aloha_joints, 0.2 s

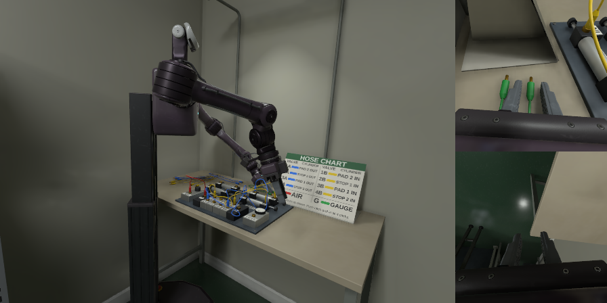R joints 101 94 -116 122 -64 -27 -38, 407 -434 1076, 33 -19 -92, 50 87 0, 30. L joints 46 39 -84 50 -17 32 -138, 590 197 873, 39 -70 -59, -87 -49 0, 30. Torso joints 914. Base. Camera 113 -1111 1339, 15 97 -16, 99 -15 4
[0.796, 0.674, -1.471, 0.877, -0.291, 0.565, -2.407, 0.27, 1.758, 1.645, -2.016, 2.123, -1.112, -0.473, -0.656, 0.27, 0.914, 0.000, 0.000, 0.000]

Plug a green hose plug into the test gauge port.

[0.792, 0.650, -1.474, 0.843, -0.284, 0.573, -2.411, 0.27, 1.758, 1.645, -2.016, 2.123, -1.112, -0.473, -0.656, 0.27, 0.914, 0.000, 0.000, 0.000]
